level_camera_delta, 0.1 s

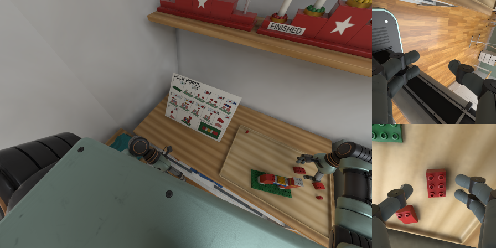R 612 670 150, 0 100 0, 14 0 99, 58, tips 0 -38 146, 12 37 147, -12 37 147. L -32 597 97, 63 68 -37, 62 -73 -30, 39, tips 0 29 146, 12 -28 147, -12 -28 147. Base. Camera 727, 0 84 54, 100 0 0

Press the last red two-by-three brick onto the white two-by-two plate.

R503502502500500500501t500501500i500501500m500501500 L500500500500500500499t500500500i500500499m500500499 B500500500
